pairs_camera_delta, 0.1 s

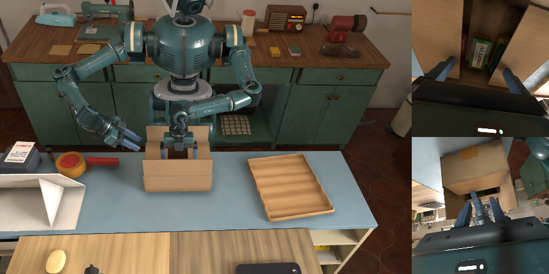R -265 24 1216, 72 47 52, -6 -70 72, 40. L -106 91 1254, -4 83 55, 100 -2 9, 110. Base. Camera 1056, 6 -72 -69

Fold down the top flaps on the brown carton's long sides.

R: position x=-4 y=-37 z=+25 rotation rx=+0.9 ry=+5.1 rz=-5.2 | L: position x=+0 y=+2 z=+2 rotation rx=+0.1 ry=+0.0 rz=+0.1 | base forward=+0 left=+0 turn_left=+0.0
